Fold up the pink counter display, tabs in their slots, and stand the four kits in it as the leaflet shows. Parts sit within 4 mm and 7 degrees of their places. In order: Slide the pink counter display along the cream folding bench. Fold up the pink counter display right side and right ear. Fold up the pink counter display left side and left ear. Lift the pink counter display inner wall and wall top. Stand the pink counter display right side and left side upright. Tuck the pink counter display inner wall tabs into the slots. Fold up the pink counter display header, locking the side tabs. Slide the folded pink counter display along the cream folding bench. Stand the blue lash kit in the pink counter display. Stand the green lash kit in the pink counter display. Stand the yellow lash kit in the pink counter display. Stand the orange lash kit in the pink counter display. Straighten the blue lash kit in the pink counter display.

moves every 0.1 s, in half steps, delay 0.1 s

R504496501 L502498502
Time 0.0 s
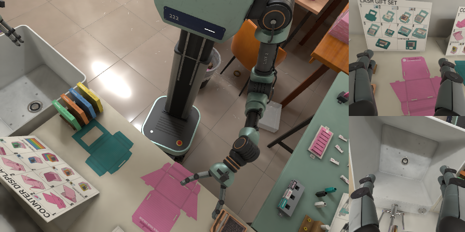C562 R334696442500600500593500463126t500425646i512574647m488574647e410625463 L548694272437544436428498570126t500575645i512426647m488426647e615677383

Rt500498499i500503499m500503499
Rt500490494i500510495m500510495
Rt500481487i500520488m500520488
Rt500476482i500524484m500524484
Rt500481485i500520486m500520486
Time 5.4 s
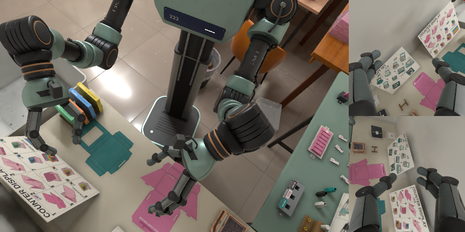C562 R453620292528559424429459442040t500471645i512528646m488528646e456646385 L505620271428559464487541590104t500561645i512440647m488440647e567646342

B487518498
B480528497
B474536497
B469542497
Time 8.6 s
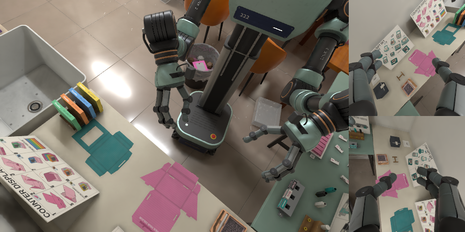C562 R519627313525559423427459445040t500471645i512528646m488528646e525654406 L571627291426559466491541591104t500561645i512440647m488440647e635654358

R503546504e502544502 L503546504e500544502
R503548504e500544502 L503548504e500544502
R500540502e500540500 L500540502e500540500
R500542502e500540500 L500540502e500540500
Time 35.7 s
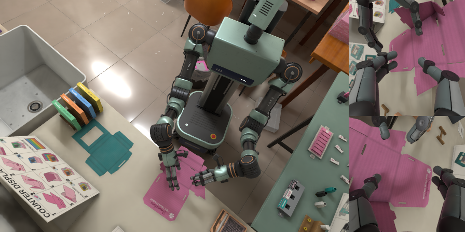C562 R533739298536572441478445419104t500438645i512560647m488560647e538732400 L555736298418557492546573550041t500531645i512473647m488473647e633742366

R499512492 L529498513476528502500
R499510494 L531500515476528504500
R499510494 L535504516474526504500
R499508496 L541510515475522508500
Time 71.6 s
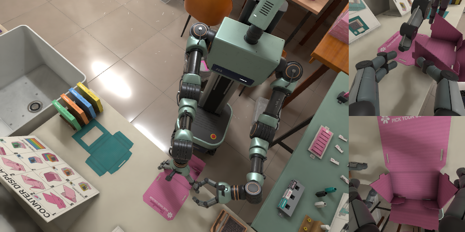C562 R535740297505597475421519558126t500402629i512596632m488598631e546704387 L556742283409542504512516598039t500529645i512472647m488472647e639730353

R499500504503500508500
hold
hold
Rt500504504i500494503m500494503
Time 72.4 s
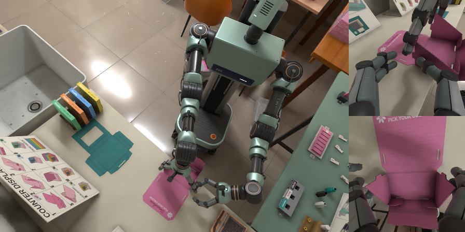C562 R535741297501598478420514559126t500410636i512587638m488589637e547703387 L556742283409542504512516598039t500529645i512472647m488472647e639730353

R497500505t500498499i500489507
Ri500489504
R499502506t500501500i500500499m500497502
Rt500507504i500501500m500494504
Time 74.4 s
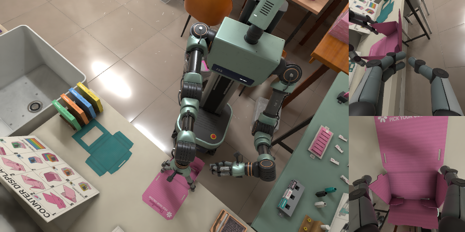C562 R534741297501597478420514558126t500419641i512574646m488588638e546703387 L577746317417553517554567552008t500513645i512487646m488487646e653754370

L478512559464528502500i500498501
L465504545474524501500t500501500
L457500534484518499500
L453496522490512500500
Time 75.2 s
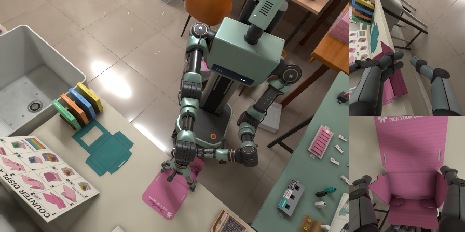C562 R534741297501597478420514558126t500418641i512574646m488587638e546703387 L562747330421558522562576519012t500515645i512485647m488486646e636755380

hold
Rt500505503m500497502
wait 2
L502498500
hold
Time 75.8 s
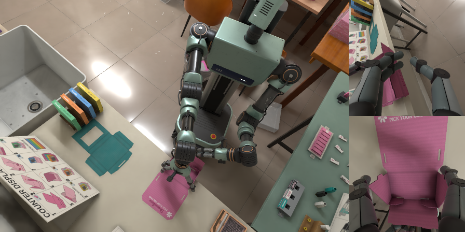C562 R534741297501597477420514558126t500417641i512574646m488588638e546703387 L562747330422559522562576518012t500515645i512485647m488486646e635754380

L500498500
hold
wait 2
L492494491
L486488480
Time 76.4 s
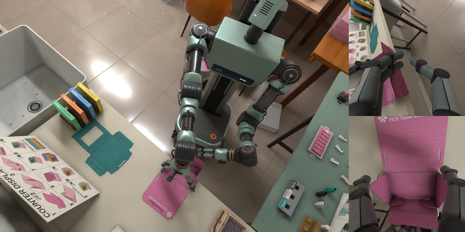C562 R534741297501597477420514558126t500417641i512574646m488588638e546703387 L562747329422559522562576518012t500515645i512485647m488486646e635753379

L486484478500502500500
L487484482500504498500
L487486484499504496500
L487486484
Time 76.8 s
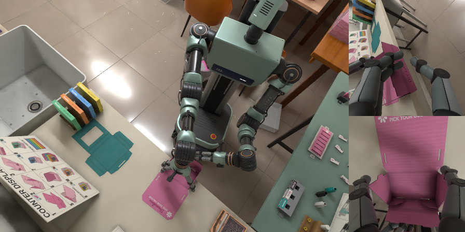C562 R534741297501597477420514558126t500417641i512574646m488588638e546703387 L559744325423560523563576517012t500515645i512485647m488486646e633750374

L487488484497502496500
L487492482497502496500
L487492482499502496500
L489492482499502496500
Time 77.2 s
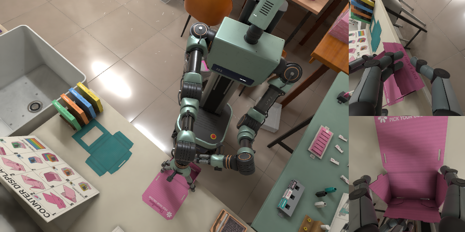C562 R534741297501597477420514558126t500417641i512574646m488588638e546703387 L556743321425562524566574515012t500515645i512485647m488486646e631745370

L492496489
L498498498
Lm500498501
hold
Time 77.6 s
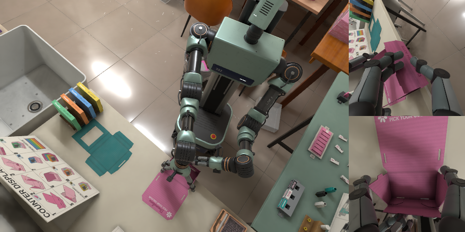C562 R534741297501597477420514558126t500417641i512574646m488588638e546703387 L555742319426563525567573514012t500515645i512485647m488487646e630741368

L500498498m500497501
L494502491500500498500
L489504486499498496500
L487506484503494493500
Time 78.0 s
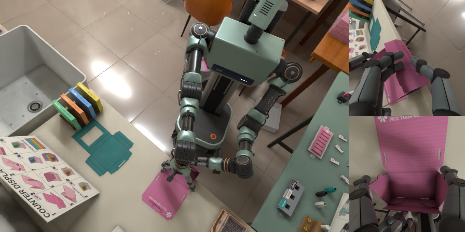C562 R534741297501597477420514558126t500417641i512574646m488588638e546703387 L554742317427564525568572514012t500515645i512485647m488487646e629741367

Rt500505502m500495503 L490508488507490493500m500496502
L493510493513486492500
L494508499521482490500
L494506501523478490500
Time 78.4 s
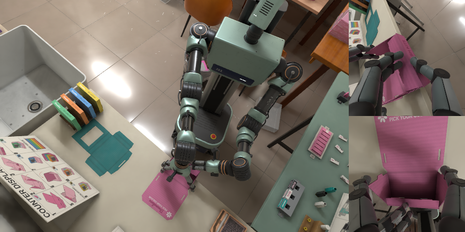C562 R534741297501597478420514558126t500418641i512574646m488588638e546703387 L552744315429566524570567525013t500515645i512485647m488484647e628738366

L494506501523476490500
L494506501523476490500
L494506501523476492500m500501499
L494506503523476492500m500502499
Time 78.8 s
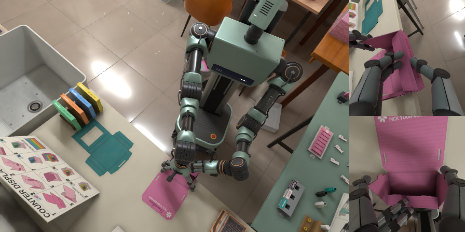C562 R534741297501597478420514558126t500418641i512574646m488588638e546703387 L551746315429567523568555548014t500516645i512485647m488483648e627738366

L494506503523476492500m500503499
L496506503523476492500
L497506505521478494500m500504499
L497504505519480495500
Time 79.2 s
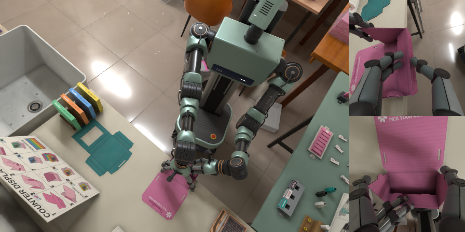C562 R534741297501597478420514558126t500418641i512574646m488588638e546703387 L550747315429567521559540571014t500516645i512485647m488483647e627739367

L498504502515486495500m500504499
L500504500513488494500m500504499
L502506500513488492500m500505499
L502508498516488489500
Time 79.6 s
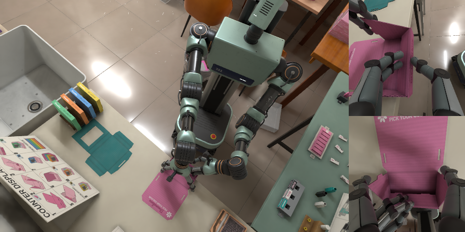C562 R534741297501597478420514558126t500418641i512574646m488588638e546703387 L550747315430568521552529580014t500516645i512485647m488484647e626738367

L501510496520488486500t500499501
L501510496518490485500m500504499
L502510498512492486500m500504498
L502506500507496493500t500498499
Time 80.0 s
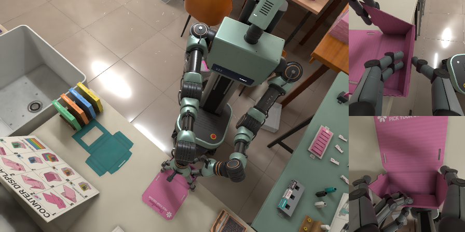C562 R534741297501597478420514558126t500418641i512574646m488588638e546703387 L550749314434571525548515586014t500517647i512485647m488486647e625735365

Lt500497499
hold
Lt500497499
Rt500503502m500497502 Lt500496499
Rt500501501m500499501 Lt500496498m500502499
Rt500499499i500501500m500501499 Lm500502500
Rt500499498i500503499m500502498 Lt500496498
Rt500497498i500504499m500503498 Lt500496498
Rt500496497i500505498m500505497 Lt500495498
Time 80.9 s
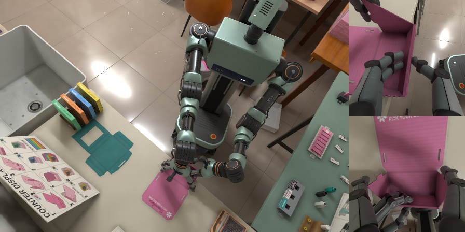C562 R534741298501597478420514558126t500416640i512575646m488589637e546703387 L550749314435572525548512587014t500517646i512485647m488486646e625734364

Rt500487490i500519487m500512492
Rt500488490i500524483m500511493
Rt500491493i500521485
Rt500496497i500510493m500502499
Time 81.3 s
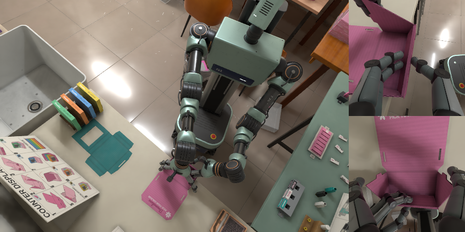C562 R534741298501598478420514558126t500404631i512593634m488600630e546703387 L550749314435572525548512587013t500516645i512485647m488486647e625734364

Ri500502499m500497502
Rm500496503 Lt500496499
R500496502
R502482502
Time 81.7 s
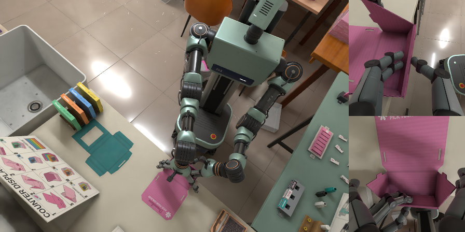C562 R534741298501598478420514558126t500402629i512598631m488599631e546703387 L550749314435572525548512587013t500516645i512485647m488486647e625734364

R502470502
R491464508
R476462514 L502502502500500498500
R455468522 L500502502499504494500
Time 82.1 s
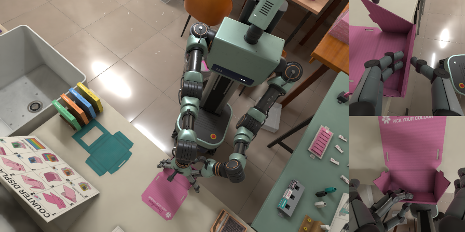C562 R534736297501597478420514558126t500402629i512598631m488598632e546700387 L550749314435572525548512587012t500515645i512485647m488486647e625734364

R440474529 L498500502496510489500
R434476532 L496500503493516483500
R436476529 L496500503492518479500
R444478526 L496498503492520477500
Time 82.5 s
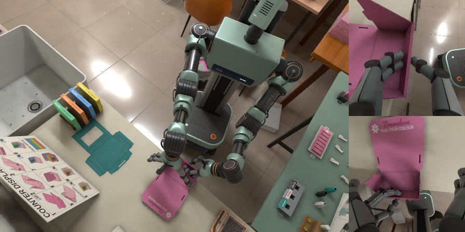C562 R522730303501597478420514558126t500402629i512598631m488598632e539701388 L550750314443577527554511583012t500515645i512485647m488486647e622730363

R453480524 L496498501492522475500m500502500
R474488515 L496498503492520477500
R491496508 L499498504493518481500
R501498504 L500500502496510489500
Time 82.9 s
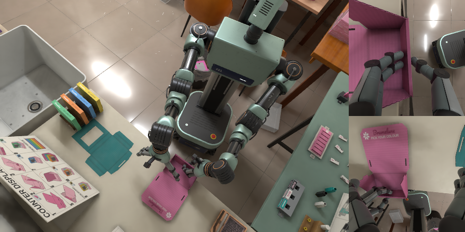C562 R512726307501597477420514558126t500402629i512598631m488598632e534701389 L549750314462588530568504574012t500515645i512485647m488486647e617717360

Lt500498500
hold
R502498502 L503500504500500500500
Lm500501499
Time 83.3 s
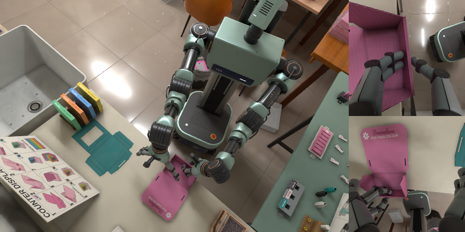C562 R512726307501597478420514558126t500402629i512598631m488598632e534701389 L549750314468590530571502570012t500515646i512485647m488486647e616712359

Lt500498499
Lt500484494i500515494m500515494
Lt500477490i500517493m500517493
Li500517492
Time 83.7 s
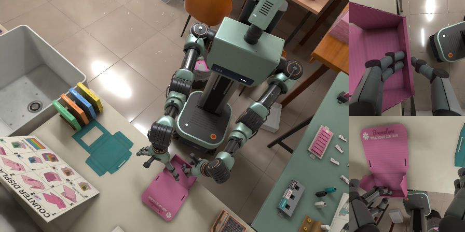C562 R512726307501597478420514558126t500402629i512598631m488598632e534701389 L549750314468590530571502570009t500513645i512488646m488487646e616712359

Li500517492
Lt500481490
hold
hold
Lm500515494
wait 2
Rt500506506i500493506m500491507
Rt500514512i500488509m500487510
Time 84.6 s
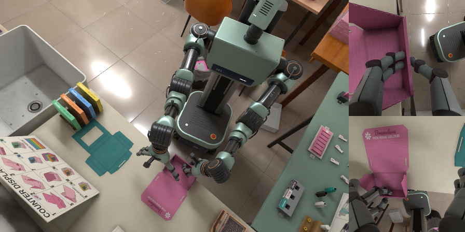C562 R512726307501597478420514558126t500402629i512598632m488598632e534701389 L549750314468590530571502570007t500512645i512488646m488487646e616712359

Rt500520513i500482510m500482510
Rt500513509i500482510m500482510
Rt500521510i500481508m500481508
Rt500524510i500481507m500481507
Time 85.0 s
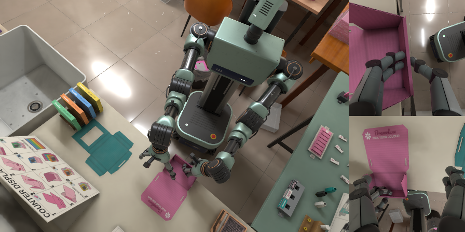C562 R512726307501597478420514558126t500420642i512579643m488579644e534701389 L549750314468590530571502570007t500512645i512488646m488487646e616712359

Rt500524509i500481506m500481506
Rt500525507i500480505m500480505
Rt500525504i500480503m500480503
Rt500521502i500480502m500480502
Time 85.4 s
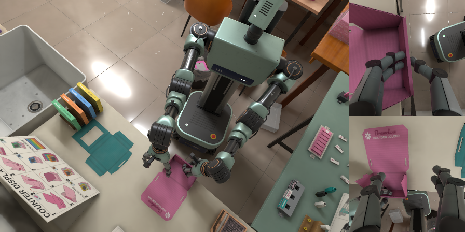C562 R512726307501597478420514558091t500448653i512557650m488556651e534701389 L549750314468590530571502570007t500512645i512488646m488487646e616712359

Rt500515501i500480501m500480501
Rt500512499i500480499m500480499
R500498502500498500500t500488498i500506498m500506498
R500498498497486505500t500469491i500517495m500521494
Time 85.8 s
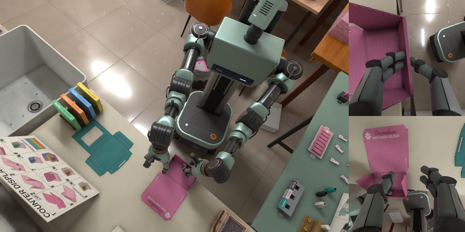C562 R512726307501598478420514558049t500467654i512534651m488533652e534701389 L549750314468590530571502570007t500512645i512488646m488487646e616712359

R495498493494474511500t500477491i500511496m500515495
R492500491491464518500t500497493i500507497m500512496
R490500492487456520500t500505496i500499498m500501498
R492500491488452522500t500508499i500496500m500497500
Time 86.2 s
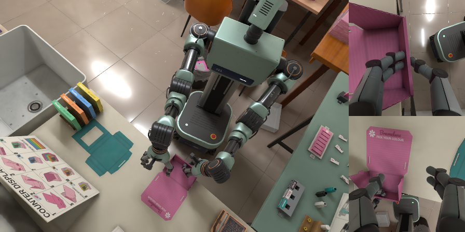C562 R510726305497596472408508538084t500448646i512547647m488551647e534703390 L549750314468590530571502570007t500512645i512488646m488487646e616712359

R492498491488452522500t500506500i500496500m500496500
R494498491488452522500t500504500i500495500m500495500
R495500493488452522500i500495500m500496500
R495500495488452522500t500501500i500495500m500496500
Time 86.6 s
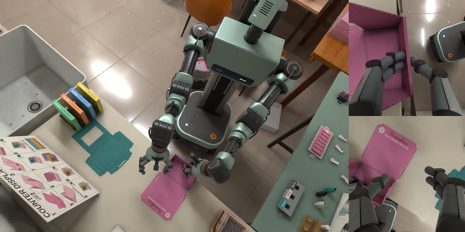C562 R508726302493592461400493502073t500454646i512543647m488547647e534709391 L549750314468590530571502570007t500512645i512488646m488488646e616712359

R497500496486450523500t500501500i500495500m500495500
R498500498486450523500t500503500i500495500m500495500
R500502498488450522500t500504500i500495500m500495500
R502504498488452522500t500505500i500495500m500495500
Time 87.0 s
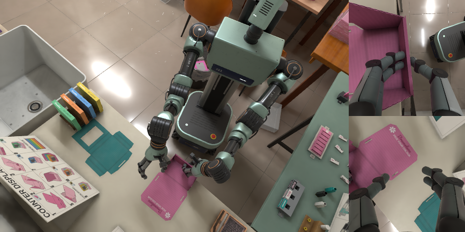C562 R507726301494586450409475467066t500456646i512537647m488542647e534717393 L549750314468590530571502570007t500512645i512488646m488488646e616712359

R502504500488452522500t500505500i500495500m500495500
R502506502488452522500t500505500i500495500m500495500
R502508502488452522500t500505500i500495500m500495500
R504512501488450522500t500505500i500495500m500495500
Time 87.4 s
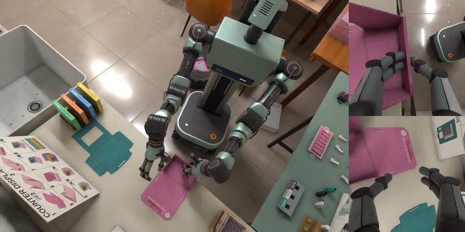C562 R507728300500581441432457441055t500462646i512532647m488537647e532723396 L549750314468590530571502570007t500512645i512488646m488488646e616712359

R506512499488450522500t500505500i500494500m500495500
R508518499488450522500t500505500i500494500m500495500
R513522496488450522500t500505500i500494500m500495500
R517528491487452520500t500505500i500494500m500494500
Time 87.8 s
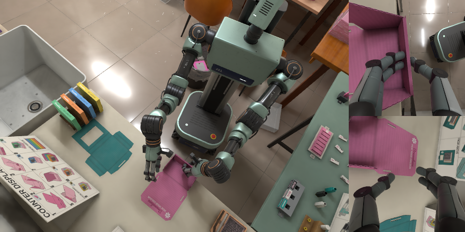C562 R509732300511576436468441426043t500467646i512526647m488531647e530728400 L549750314468590530571502570007t500512645i512488646m488488646e616712359

R518532489487452520500t500505500i500494500m500494500
R520538488488452522500t500505500i500494500m500494500
R522540486488452522500t500506500i500494500m500494500
R522536484487458519500t500505500i500494500m500494500
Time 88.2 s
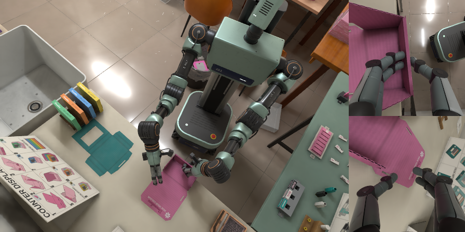C562 R513739297522572435506432427031t500473646i512519647m488525647e529730401 L549750314468590530571502570007t500512645i512488646m488488646e616712359

R518532487489464516500t500505500i500494500m500494500
R513532492494476511500t500505500i500494500m500494500
R508528497497488507500t500505500i500494500m500494500
R504528499t500505500i500494500m500494500
